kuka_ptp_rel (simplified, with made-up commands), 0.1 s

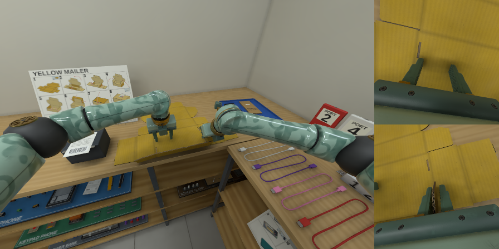R joints 93 33 -84 102 74 -82 81, 634 -95 33, 59 17 -79, 28 -96 0, 14. L joints 100 20 -89 78 107 -104 106, 629 107 16, 21 6 -98, 27 -96 0, 56. Torso joints 214. Base. Head 0 37. Camera 207 0 412, 80 0 -60, 0 -100 0

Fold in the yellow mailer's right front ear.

R: PTP_REL {A1 -0.01, A2 -0.24, A3 -0.03, A4 0.05, A5 -0.07, A6 -0.19, A7 0.34}
R: GRIP(0.0)
L: GRIP(56.0)
